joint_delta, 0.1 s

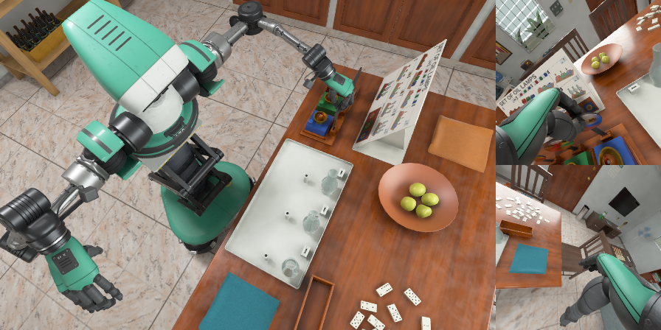R joints 109 82 -43 110 -98 115 -142, 397 -417 435, -1 0 -100, 94 -34 0, 96, tips 15 -12 123, 21 106 124, 4 106 125, -13 107 122, -28 104 102. L joints 108 97 -92 114 69 -56 36, 511 450 184, 11 0 -99, -97 -20 -11, 0, tips 15 -38 124, 23 -51 125, 6 -52 125, -10 -42 56, -22 -41 51. Torso joints 182. Base. Camera 755 -260 1092, -36 31 -88, 78 62 -10

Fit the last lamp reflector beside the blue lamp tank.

Rt500500500i500500500r500500500 L495500497500495507503500t501490497i498506498m500504498r500500500l500500500 B500500500
